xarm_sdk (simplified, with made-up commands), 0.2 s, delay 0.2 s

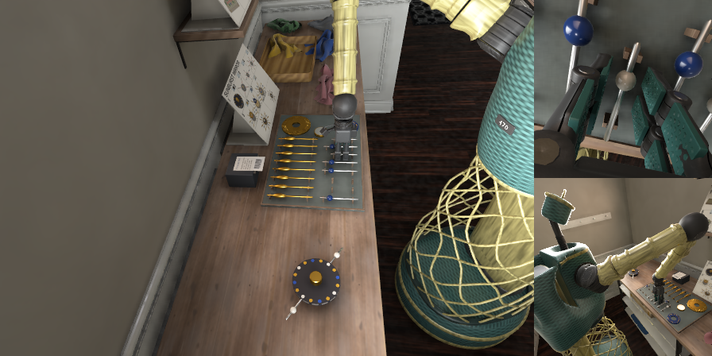R 500 -347 32, 0 0 -100, -36 -93 0, 32. Camera 869 554 966, -4 -68 -73, -97 20 -13
arm.set_servo_cartesian([499.8, -346.7, 32.4, 179.9, -0.1, -21.1])
arm.set_gripper_position(240)

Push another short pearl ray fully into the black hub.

arm.set_servo_cartesian([499.8, -346.8, 32.8, 180.0, -0.1, -21.0])
arm.set_gripper_position(0)
